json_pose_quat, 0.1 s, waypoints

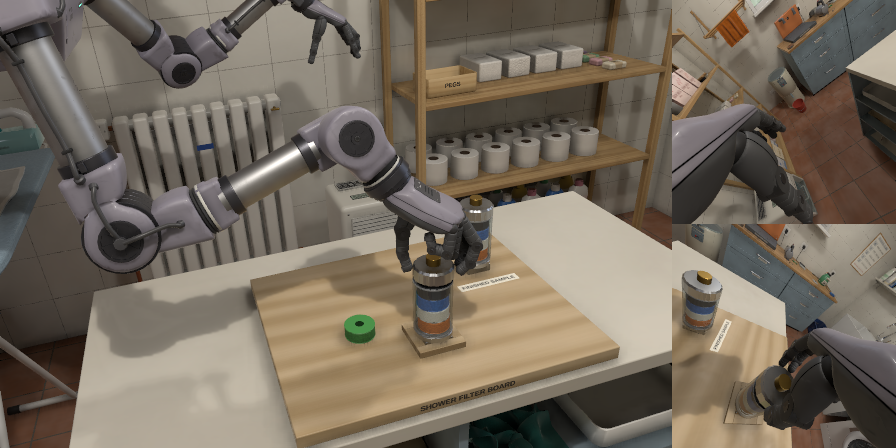R 504 -355 158, 0 -1 -100, 93 -36 0, 59, tips 15 9 124, 24 83 125, 5 83 125, -11 40 63, -27 39 56. L 592 425 295, 0 0 -100, -100 0 0, 96, tips 15 12 123, 26 -105 124, 5 -106 125, -16 -106 122, -40 -102 103. Base. Camera 212 -986 593, 21 86 -47, 96 -28 -8
{"right": {"position": [0.504, -0.355, 0.158], "rotation": [0.004, 0.825, 0.565, -0.006], "gripper": 0.059, "thumb": [0.015, 0.009, 0.124], "index": [0.024, 0.083, 0.125], "middle": [0.005, 0.083, 0.125], "ring": [-0.011, 0.040, 0.063], "little": [-0.027, 0.039, 0.056]}, "left": {"position": [0.592, 0.425, 0.295], "rotation": [0.001, 0.707, -0.707, 0.000], "gripper": 0.096, "thumb": [0.015, 0.012, 0.123], "index": [0.026, -0.105, 0.124], "middle": [0.005, -0.106, 0.125], "ring": [-0.016, -0.106, 0.122], "little": [-0.040, -0.102, 0.103]}, "base": [0.000, 0.000, 0.000]}

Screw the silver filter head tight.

{"right": {"rotation": [0.002, 0.678, 0.735, -0.002], "gripper": 0.058, "thumb": [0.015, 0.010, 0.124], "index": [0.023, 0.083, 0.125], "ring": [-0.012, 0.040, 0.065], "little": [-0.027, 0.038, 0.059]}}
